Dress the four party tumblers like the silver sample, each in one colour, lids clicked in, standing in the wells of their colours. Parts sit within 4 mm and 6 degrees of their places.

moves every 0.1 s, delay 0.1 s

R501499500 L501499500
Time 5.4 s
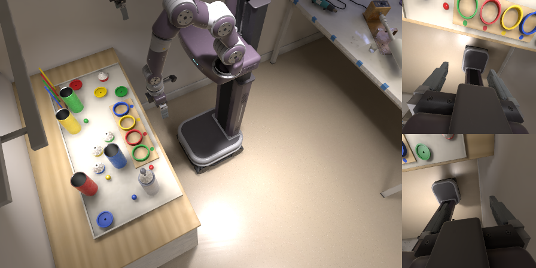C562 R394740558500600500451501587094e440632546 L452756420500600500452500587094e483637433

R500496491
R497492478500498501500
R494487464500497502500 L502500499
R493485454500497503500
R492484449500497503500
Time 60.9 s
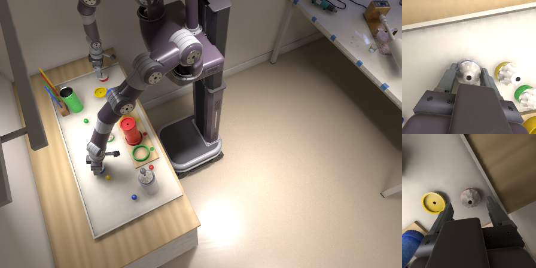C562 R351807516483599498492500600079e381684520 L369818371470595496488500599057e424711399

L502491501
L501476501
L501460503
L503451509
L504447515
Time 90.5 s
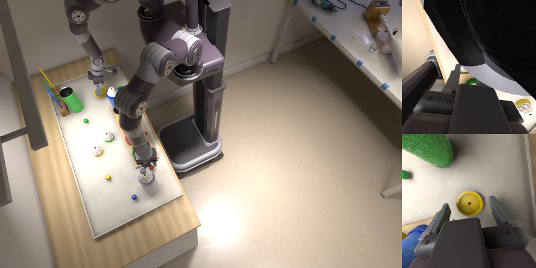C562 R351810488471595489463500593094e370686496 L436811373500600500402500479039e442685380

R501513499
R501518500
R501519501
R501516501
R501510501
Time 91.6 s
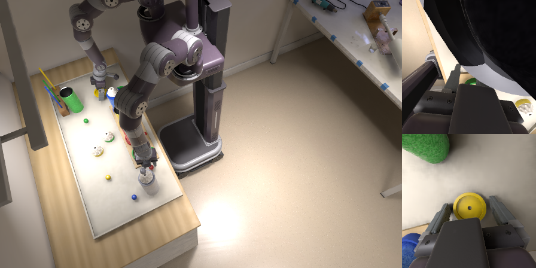C562 R351820487471595489463500593094e371696496 L436811373500600500402500479039e442685380

R501500501500500500460
R501500501500500500490
R501497501500500500490
R501485500500500500490
R500470497
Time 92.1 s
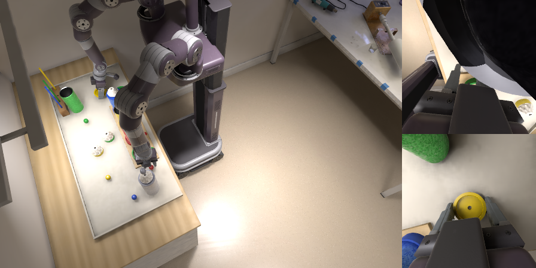C562 R351820488471595489463500593072e371696496 L436811373500600500402500479039e442685380

R500459490500497500500
R501453482500495500500
R503452474500493500500
R504455469499491500500
R506458465499490499500
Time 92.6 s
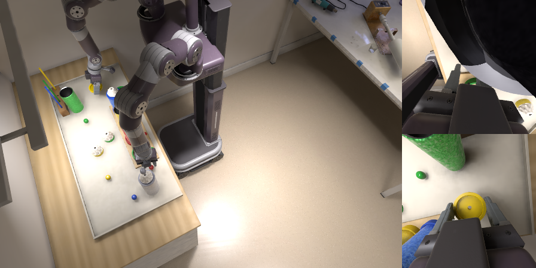C562 R351800481471595487458500591072e373676491 L436811373500600500402500479039e442685380

R508461462500489499500
R512463460500488500500
R516465459500488500500
R521467459500487500500
R526470461500487500500
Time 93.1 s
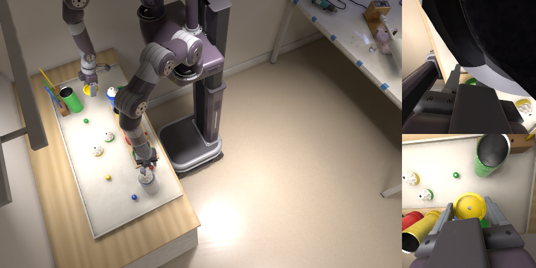C562 R356780461474595482441500581072e383658481 L436811373500600500402500479039e442685380

R532473462499486499500
R537476465499486499500
R542480468499485500500
R547485472500485500500
R550493477500485499500
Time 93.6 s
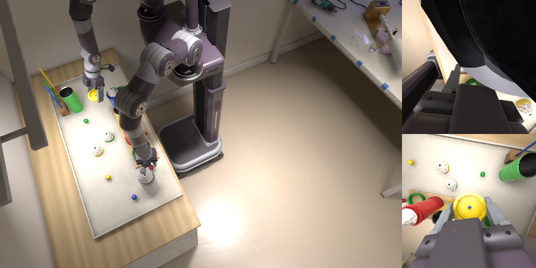C562 R373767442479595476423500564072e398646473 L436811373500600500402500479039e442685380

R551500482500485499500
R543507488499487499500
R532513493499491499500
R519517497500495499500
R511517499500497500500
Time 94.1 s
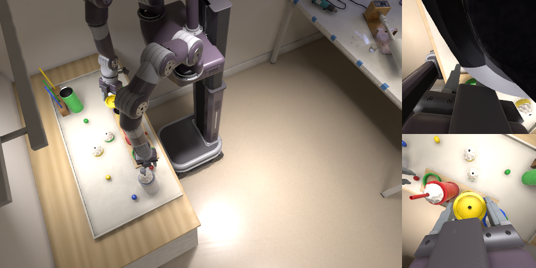C562 R395769434486595472411500546072e410646465 L436811372500600500402500479039e442685380

R506515501
R503511501
R501506501
hold
R500500502
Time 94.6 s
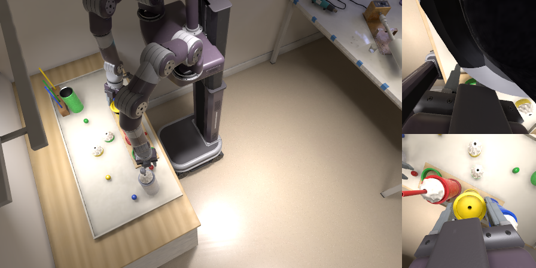C562 R398776433486595472410500543072e411653461 L436811372500600500402500479039e442685380

hold
hold
hold
R502504503 L501506501
R503509505 L501513501
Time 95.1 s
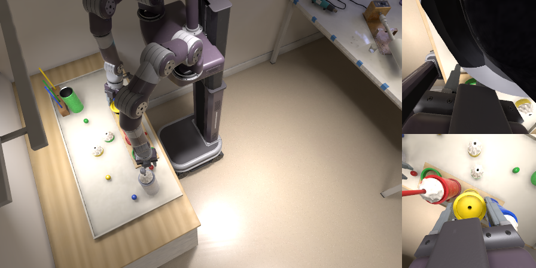C562 R398776433486595472410500543072e411653461 L436811372500600500402500479039e442685380

R503512504 L501518502
R502512503 L501518502
R501512502 L501515501
R501511502 L500510500
R501509503 L500504501
